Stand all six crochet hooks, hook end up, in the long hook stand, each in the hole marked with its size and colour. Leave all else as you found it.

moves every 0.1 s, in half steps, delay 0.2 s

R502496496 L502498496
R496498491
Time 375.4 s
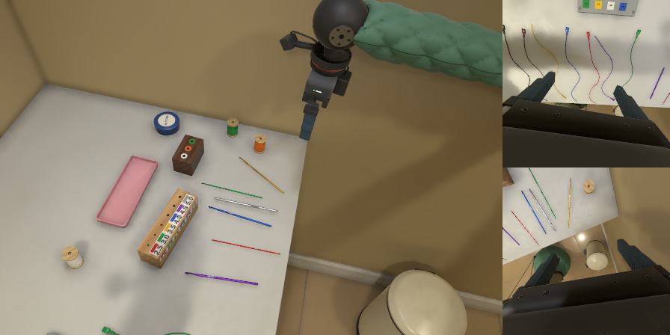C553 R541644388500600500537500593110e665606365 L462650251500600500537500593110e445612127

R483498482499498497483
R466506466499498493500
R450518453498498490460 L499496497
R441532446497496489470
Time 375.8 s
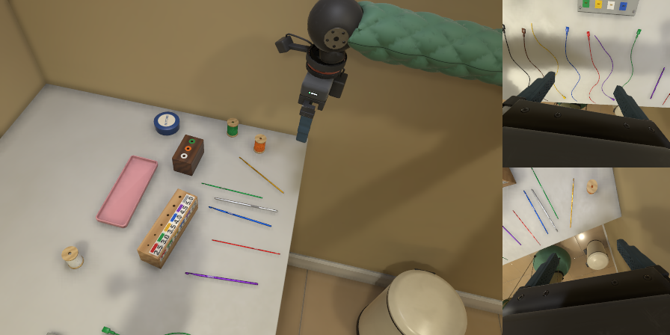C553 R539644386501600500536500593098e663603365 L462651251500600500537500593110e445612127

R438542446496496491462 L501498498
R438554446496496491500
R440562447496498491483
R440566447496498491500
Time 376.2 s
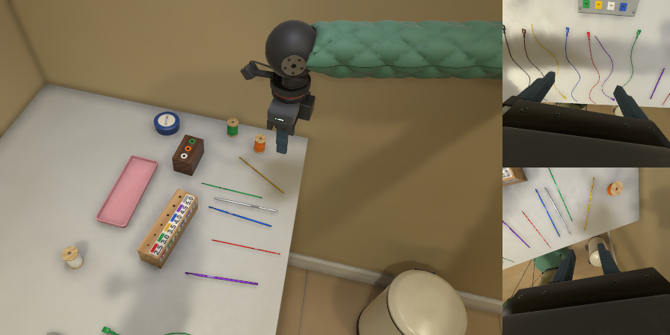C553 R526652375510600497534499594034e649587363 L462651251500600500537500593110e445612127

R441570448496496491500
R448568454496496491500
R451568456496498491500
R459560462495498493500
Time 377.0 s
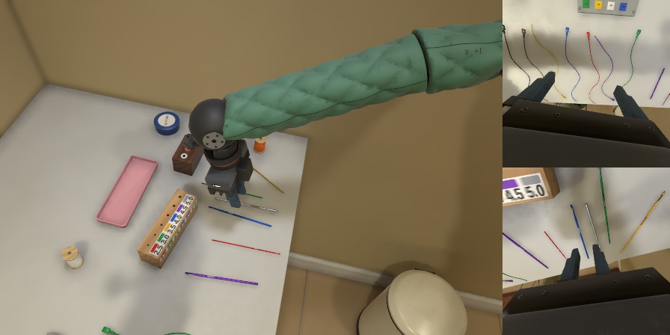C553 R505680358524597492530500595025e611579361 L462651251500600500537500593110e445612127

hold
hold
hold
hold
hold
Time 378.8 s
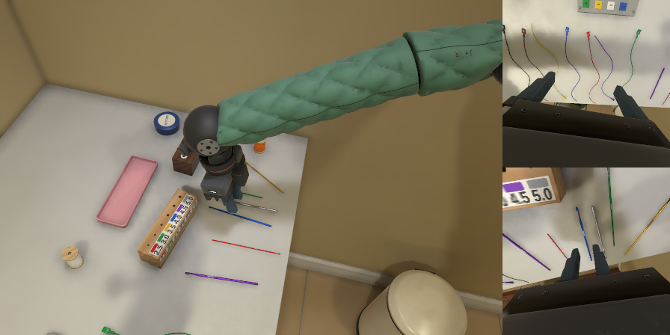C553 R504681357525597492530500596025e608579361 L462651251500600500537500593110e445612127

R496534498
R498546499
R498544499
R501534498
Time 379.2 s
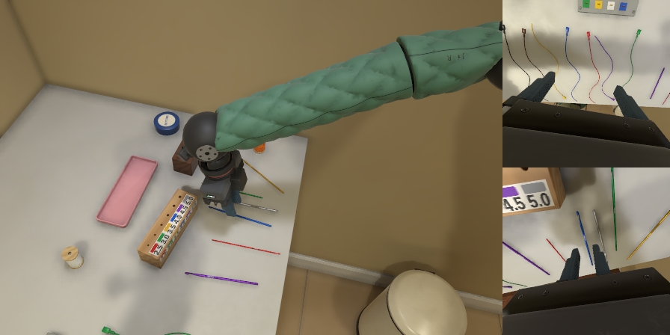C553 R503686357525597492529500596025e606580361 L462651251500600500537500593110e445612127

R501520498
R502506496
R502504496500500500475
hold
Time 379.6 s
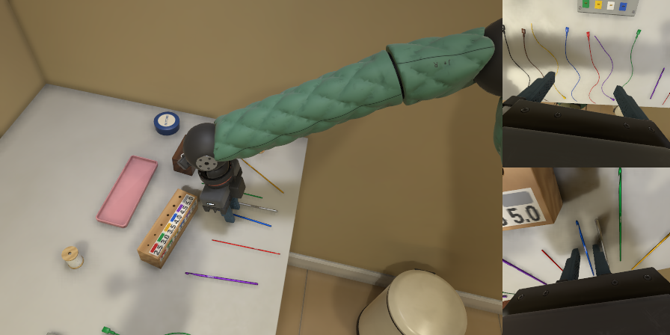C553 R503693357525597492530500596025e603582362 L462650251500600500537500593110e445612127

hold
hold
hold
hold
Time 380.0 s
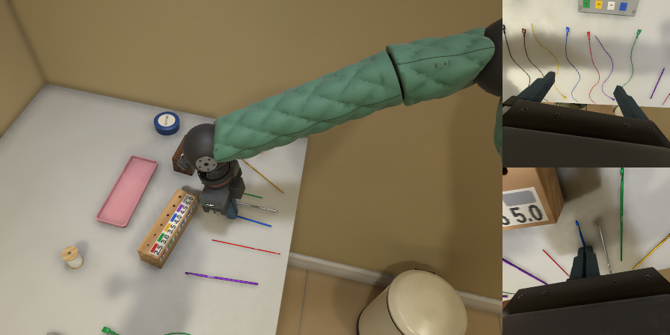C553 R503692357525597492529500596003e603582362 L462651251500600500537500593110e445612127

R503492499501498507500
R502480501502496517500
R498460499501494528500
R494446494501492537500
R490440493502490539500
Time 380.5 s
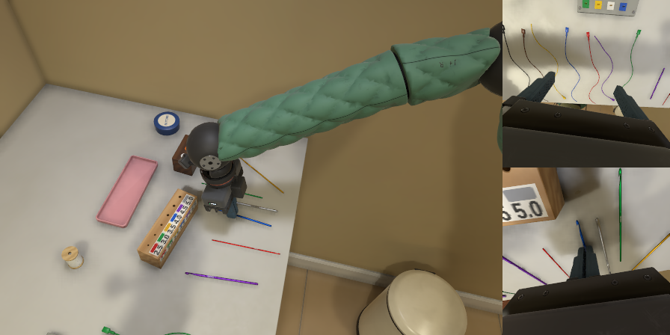C553 R503692357520598493528501596003e607583363 L462651252500600500537500593110e445612128

R486442492502490539500
R480446491501490537500
R473448490500490538500
R473448488500490538500
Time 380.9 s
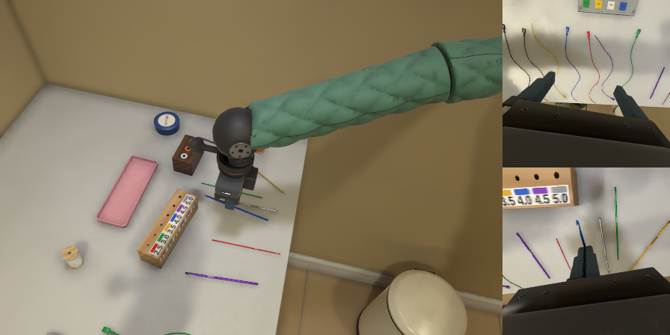C553 R501682357497600494522506597003e625587366 L462650251500600500537500593110e445612127

R473450488502490539500
R470452488502490539500
R466454487502490539500
R465458486501490537500
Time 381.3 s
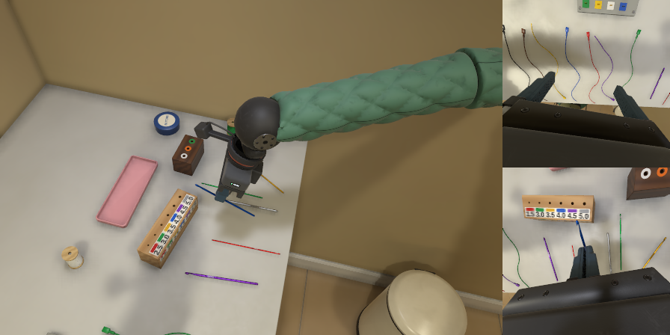C553 R494670354467594494511511599003e637595368 L462651251500600500537500593110e445612127

R465462486501490537500
R464464487502490539500
R464466487501490541500
R465470486502490539500
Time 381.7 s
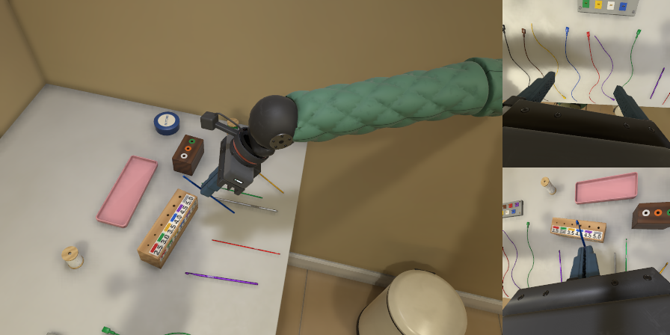C553 R487662352443582491500511599003e644603370 L462651251500600500537500593110e445612127

R465472486502490539500
R466478487502490539500
R468482488500490538500
R470488488500490538500
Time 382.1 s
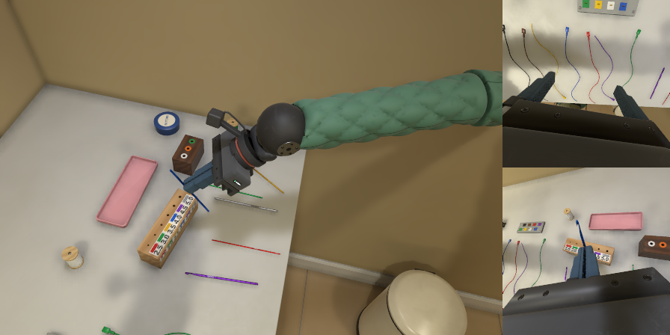C553 R479656350423563487490508599003e647611371 L462650251500600500537500593110e445612127

R473492490500490538500
R478496490500490534500
R484496492501492528500
R490498493501496519500
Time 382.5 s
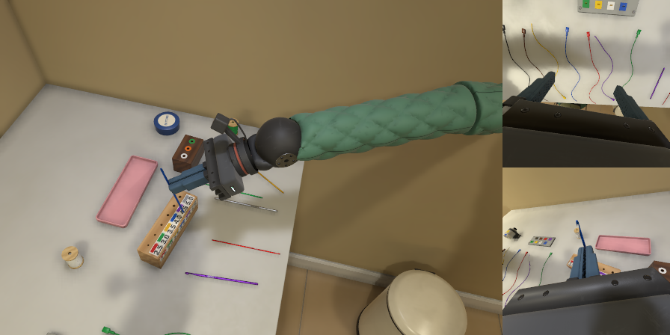C553 R472654348410540481481504598003e647617373 L462651251500600500537500593110e445612127

R498498492501498512500
hold
hold
R501494494
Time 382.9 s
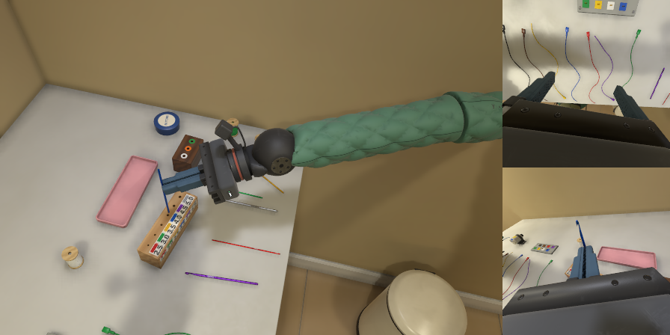C553 R469655348406526478477500597003e646623374 L462651251500600500537500593110e445612127

hold
hold
hold
hold
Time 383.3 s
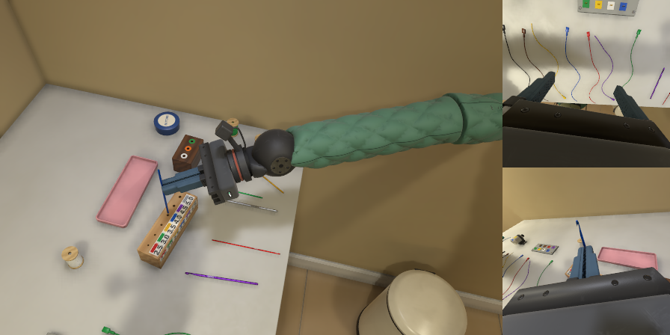C553 R469655348406526477477500597003e646623374 L462651251500600500537500593110e445612127

hold
hold
hold
R505496491
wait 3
R501502498501500503500
R500510500
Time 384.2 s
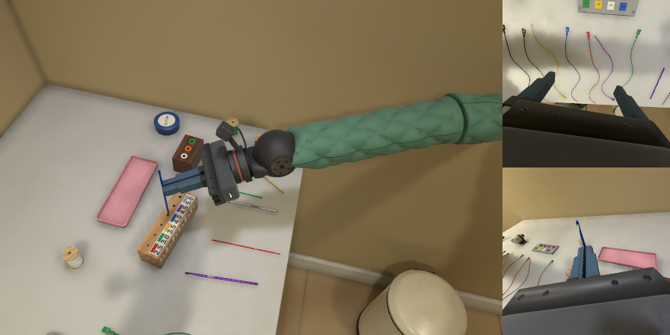C553 R469654347406526477476500597003e646623374 L462651251500600500537500593110e445612127

R501516498
R503516495
R504508493
hold
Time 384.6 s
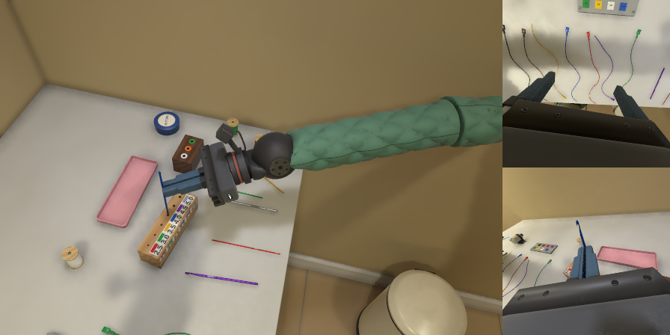C553 R469657348406525477476500597003e646625374 L462651251500600500537500593110e445612127

hold
R502514492
R502534492
R503538495e482518504
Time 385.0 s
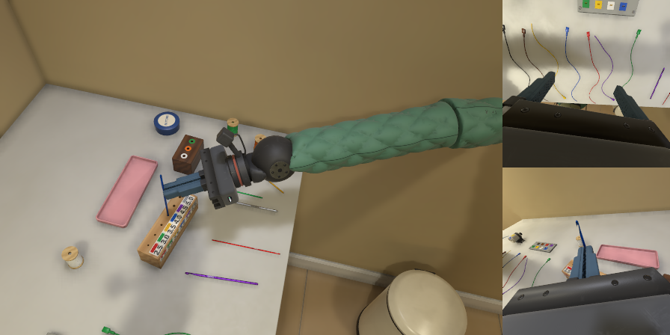C553 R469659348406525477476500597003e646626374 L462651251500600500537500593110e445612127

R503530495500500500510e486516504
R504516493e489510503
Re487508502
hold
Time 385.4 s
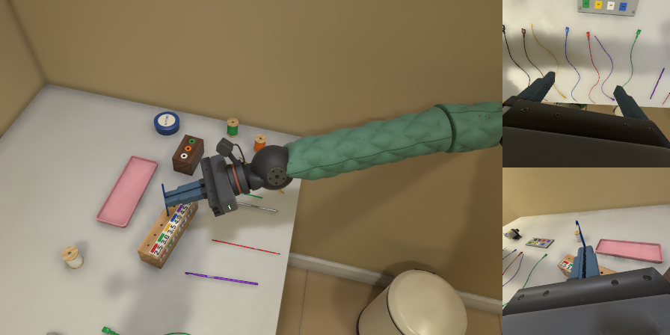C553 R469667348406525477476500597009e645629374 L462651251500600500537500593110e445612127

hold
hold
R507492495499502497500
R515490497499502493500
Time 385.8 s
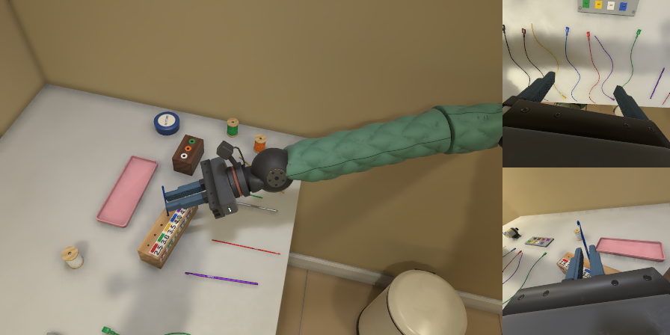C553 R469668348406525477476500597013e645629375 L462651251500600500537500593110e445612127

R520486497500502491500
R521490500500502491500
R524492502501502489500
R528492503501504485500e506470494
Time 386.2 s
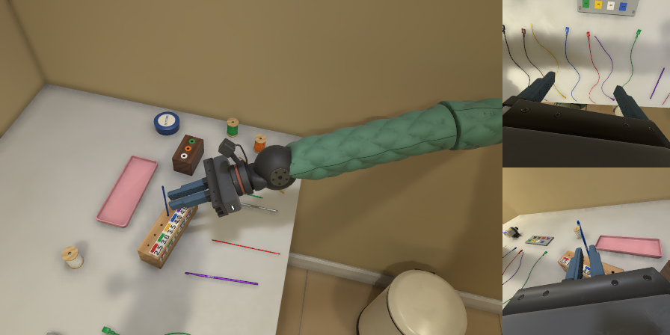C553 R471667349406527478477501597013e646624374 L462651251500600500537500593110e445612127

R531488505501506485500e510480494
R531490505501506485500e514494496
R536492505500504482503e515504497
R544490510501506473500e520510497
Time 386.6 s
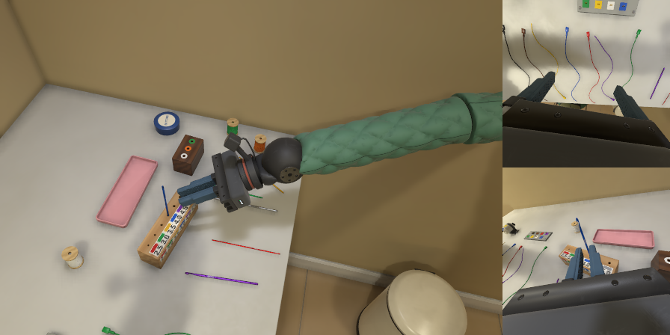C553 R477666350409537480480503598013e650619372 L462651251500600500537500593110e445612127

R555490516500508466505
R558492519501510464500
R553494519501510464500
R546498520499508463500
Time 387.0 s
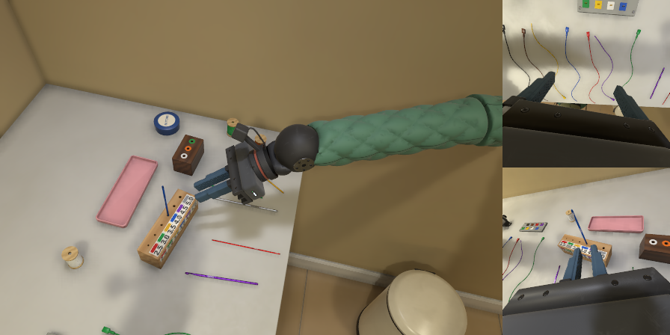C553 R485665353416553484485506599018e657624371 L462650251500600500537500593110e445612127

R543502521500508462504
R541504522502508462500
R536506522502508462503
R530510520499510463500
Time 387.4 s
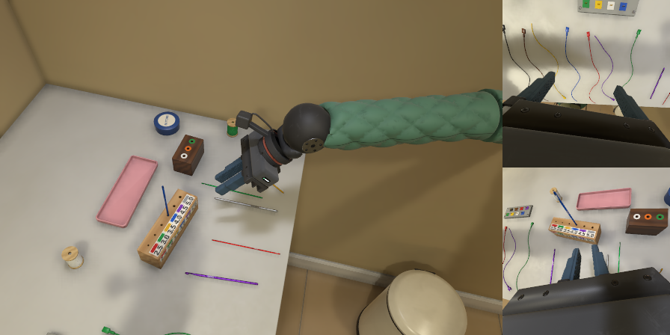C553 R495665358432573489494509599022e659623371 L462651251500600500537500593110e445612127

R524512522500510462500
R520516522502508462500
R514516521501508464500
R509522521501510464500
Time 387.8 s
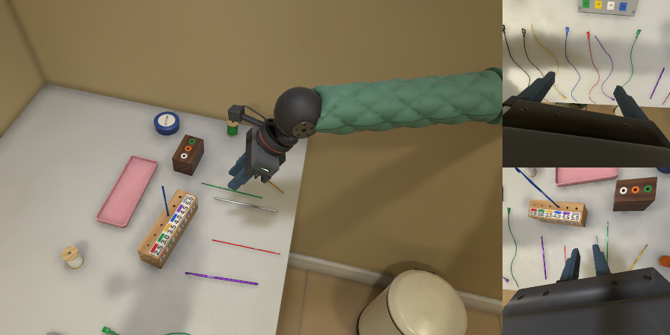C553 R502668363453588493504510599025e654607369 L462651251500600500537500593110e445612127

R505524521501510464500
R499526520502508462500
R494528520500508462500
R487532516501510464500
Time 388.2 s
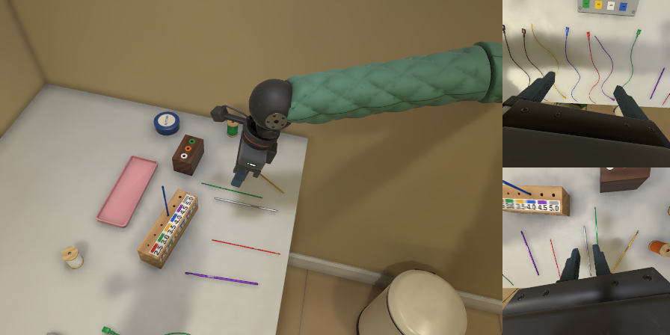C553 R504673368477597496512507599025e640591366 L462651251500600500537500593110e445612127

R485534515500510466500
R483530511502508471500
R485522508501506478500
R488514505501504485500
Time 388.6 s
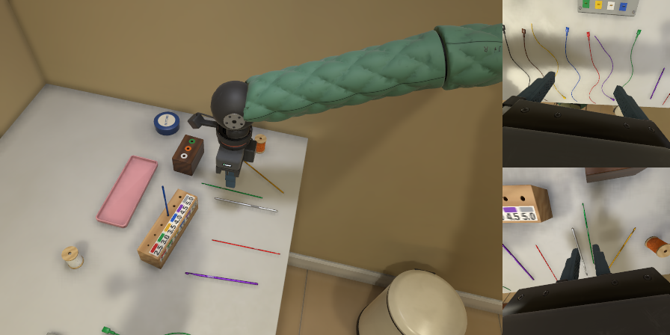C553 R501681372504600496520503598025e618580363 L462651251500600500537500593110e445612127

R494508503501502489500
hold
R501496498
hold
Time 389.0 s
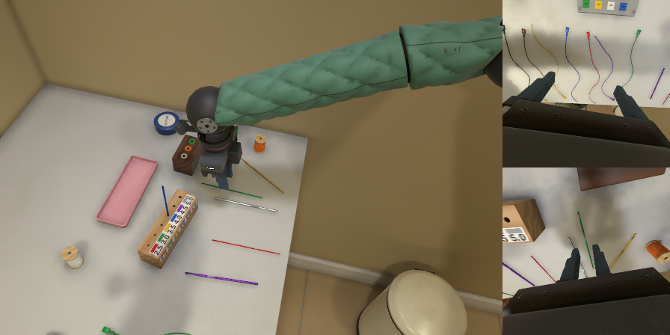C553 R498685374516599496523500597025e605578360 L462651251500600500537500593110e445612127

hold
hold
R501496498
R502496501
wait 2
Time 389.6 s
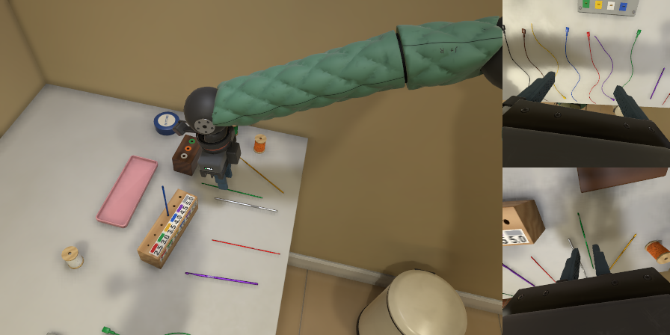C553 R498685374517598496523500597025e604578360 L462651251500600500537500593110e445612127

hold
R501508498
R501520498
R503528499
R503526499
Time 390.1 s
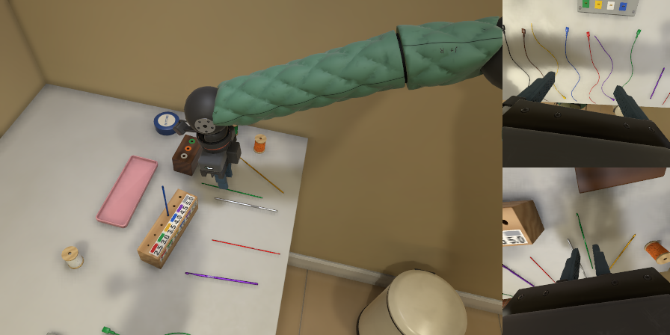C553 R498686374517599496523500597025e604579360 L462650251500600500537500593110e445612127

R501520498
R502510496
R502502496
hold
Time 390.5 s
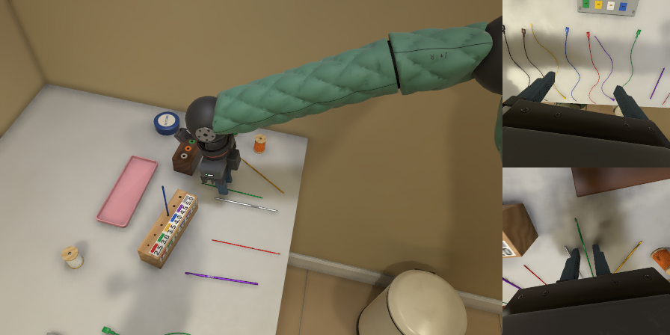C553 R498692375517598496523500597025e602581361 L462651251500600500537500593110e445612127

R501498498500500500476
hold
hold
hold
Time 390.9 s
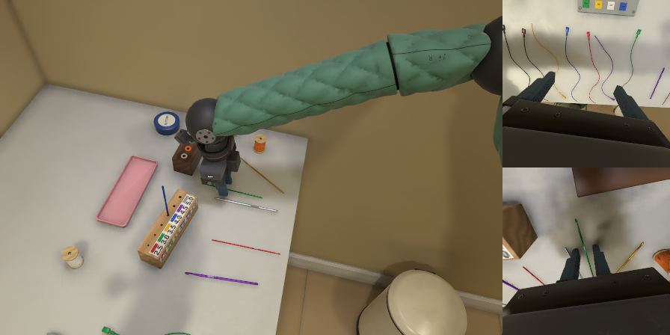C553 R498693374517598496523500597025e602581361 L462650251500600500537500593110e445612127

hold
hold
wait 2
R502484496502500508500
R501466494505500516500
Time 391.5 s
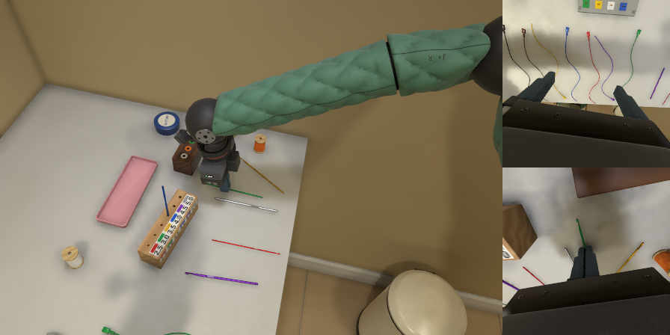C553 R498693375517598496523500597002e602581361 L462651251500600500537500593110e445612127

R498446490506500526500
R496436482507498533500
R491432475507498538500
R486434470507500538500
